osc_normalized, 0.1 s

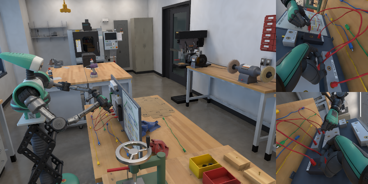R 579 -138 184, 50 19 -84, -9 98 17, 0, tips 16 36 105, 19 50 108, 7 44 64, -10 43 57, -22 42 52. L 588 68 140, 61 -7 -79, -10 98 -16, 0, tips 18 -37 106, 20 -51 108, 6 -45 65, -10 -42 57, -22 -42 52. Base. Camera 374 -1691 854, 27 91 -31, 96 -29 -4

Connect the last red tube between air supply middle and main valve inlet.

[0.000, 0.000, 0.000, 0.000, 0.000, 0.000, 1.00, 0.000, 0.000, 0.000, 0.000, 0.000, 0.000, 0.000, 0.000, 0.000, 0.000, 0.000, 0.000, 0.000, 0.000, 0.000, 0.000, 0.000, 0.000, 0.000, 0.000, 0.000, 1.00, 0.000, 0.000, 0.000, 0.000, 0.000, 0.000, 0.000, 0.000, 0.000, 0.000, 0.000, 0.000, 0.000, 0.000, 0.000, 0.000, 0.000, 0.000]
